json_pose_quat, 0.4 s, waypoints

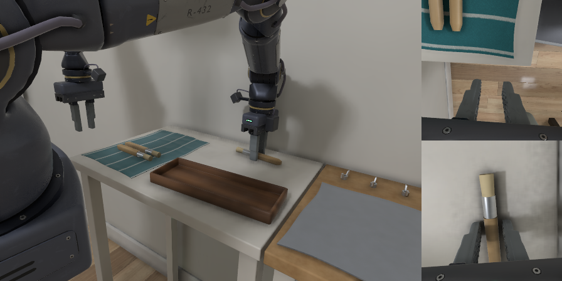R 641 -125 12, 0 0 -100, 100 2 0, 27. L 348 256 72, 0 -1 -100, -100 -8 0, 26. Camera 43 -472 296, 71 62 -34, 66 -75 3
{"right": {"position": [0.641, -0.125, 0.012], "rotation": [0.000, 0.699, 0.715, 0.000], "gripper": 0.027}, "left": {"position": [0.348, 0.256, 0.072], "rotation": [0.003, 0.734, -0.680, 0.001], "gripper": 0.026}}

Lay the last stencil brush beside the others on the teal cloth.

{"right": {"position": [0.641, -0.124, 0.013], "gripper": 0.012}, "left": {"position": [0.349, 0.256, 0.072], "rotation": [0.002, 0.734, -0.679, 0.000]}}
